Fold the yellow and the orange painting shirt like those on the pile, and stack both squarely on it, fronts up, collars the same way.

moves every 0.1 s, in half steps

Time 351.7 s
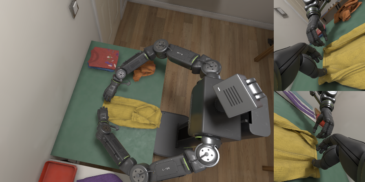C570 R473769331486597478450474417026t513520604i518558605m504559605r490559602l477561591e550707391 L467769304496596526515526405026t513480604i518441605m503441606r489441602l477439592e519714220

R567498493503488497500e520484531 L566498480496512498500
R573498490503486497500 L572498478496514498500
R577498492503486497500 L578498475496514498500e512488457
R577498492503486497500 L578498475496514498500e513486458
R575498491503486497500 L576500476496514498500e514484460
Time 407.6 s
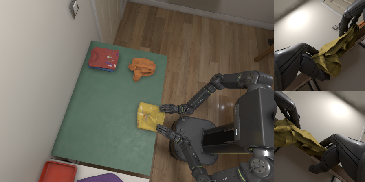C570 R563790314410543494457410497063t513505604i517581607m503581605r489579602l477576591e660755362 L557790286419544540539590481061t512493606i518415606m504423605r489423602l477421590e614749204

R489482502500500503500i500495499 L490482501503500503500t503447490i500508502m500504500
R487484501498500504500m500496500l499503499 L487484501503500503500t504456487i500510502m500505500
R487486501t500508500i500503500 L489488500t502482493i500504501m500502500
R489490500500500506500t500499500i501500500l499503499 L487492501501500504500t499500500r500501500l500502501
R490494501t500498500i500497499 L489496500501500504500t499506503i500498499r500502500
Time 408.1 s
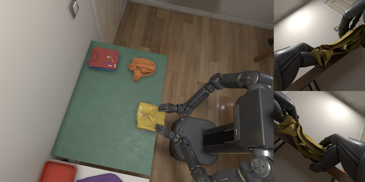C570 R560787315409541494459409498057t513508604i517580606m503575605r489575602l477575592e659755362 L555788286418541540537591482009t514446599i518421607m504426605r489423603l477421590e613748204

R490496501t500496500i500495499 L487498501t499507503i500497499m500499500
R489498502500500503500 L489498500503500503500t499506503
R492500500 L490500501t499507503i500495499m500498500
Lt499507503
Lt499508503i500495499
